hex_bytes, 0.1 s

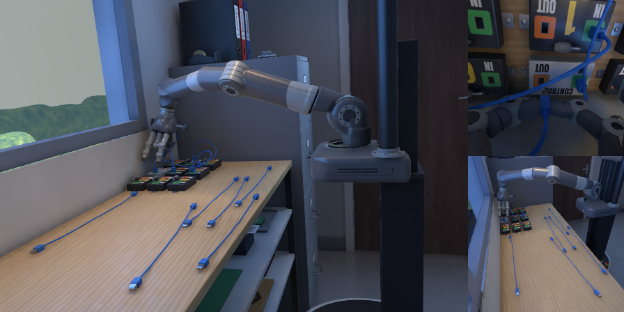R -334 291 1633, -22 97 -4, -26 -10 -96, 6, tips 0 -17 158, 30 94 176, 0 12 160, -30 103 174. Base. Camera 378, -2 19 98, 100 9 0

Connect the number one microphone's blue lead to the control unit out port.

8057F9825800800800FFF800800800800800800800800800800800800800800800
